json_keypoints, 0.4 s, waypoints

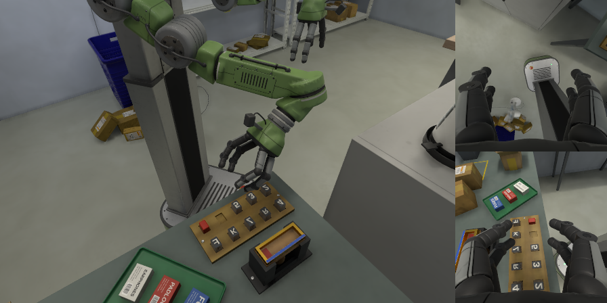R 300 -339 936, -44 -63 -64, -79 62 -7, 60, tips 18 -38 147, 18 38 147, -18 38 147, -18 -38 147. L 360 140 1049, 5 -7 -100, -20 -98 6, 126, tips 18 74 147, 18 -74 147, -18 -74 147, -18 74 147. Base. Camera 464 -723 1416, -31 65 -69, 92 39 -5
{"right": {"points": [352.5, -263.8, 1013.3, 331.2, -364.0, 939.1, 268.2, -314.6, 933.8], "thumb": [18.4, -38.2, 146.8], "index": [18.4, 38.0, 147.0], "middle": [-18.4, 37.9, 147.0], "ring": [-18.4, -38.0, 147.0]}, "left": {"points": [354.7, 148.5, 1168.7, 345.7, 68.6, 1053.5, 375.0, 211.4, 1044.8], "thumb": [18.4, 74.0, 146.6], "index": [18.4, -74.1, 146.5], "middle": [-18.4, -74.1, 146.5], "ring": [-18.4, 74.1, 146.5]}, "base": [0.0, 0.0, 0.000]}

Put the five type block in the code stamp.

{"right": {"points": [354.1, -267.0, 1002.9, 334.1, -367.5, 928.6, 267.6, -322.2, 928.8], "index": [18.4, 38.3, 147.0], "middle": [-18.4, 38.3, 147.0], "ring": [-18.4, -38.3, 147.0]}, "left": {"points": [354.8, 148.4, 1168.6, 345.9, 68.5, 1053.4, 375.2, 211.4, 1044.7]}}
